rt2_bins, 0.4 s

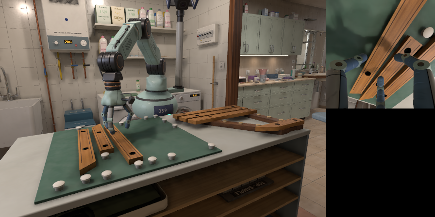R 483 -402 70, 0 -1 -100, 4 -100 1, 72, tips 0 -44 147, 38 22 146, -38 22 147. Base. Camera 1203 -534 294, -88 42 -21, 43 90 -3

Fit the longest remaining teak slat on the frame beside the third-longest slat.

0 129 128 105 128 128 128 123 128 128 128 128 128 128 128 128 128 128 128 128
